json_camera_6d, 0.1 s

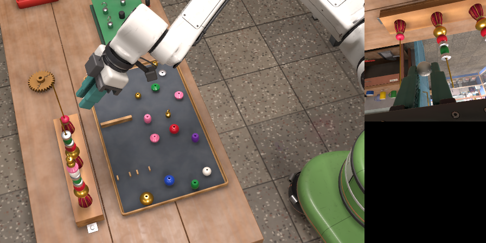R -214 -51 1100, -61 60 52, 32 78 -53, 21. Base. Camera 1095, 0 -56 -83
{"arm": {"position": [-0.214, -0.051, 1.100], "rotation": [0.728, 0.161, 0.666, 0.316, 0.784, -0.535], "gripper": 0.021}, "base": [0.000, 0.000, 0.000]}

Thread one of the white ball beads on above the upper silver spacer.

{"arm": {"position": [-0.223, -0.040, 1.056], "rotation": [0.728, 0.162, 0.667, 0.316, 0.783, -0.535], "gripper": 0.018}, "base": [0.000, 0.000, 0.000]}
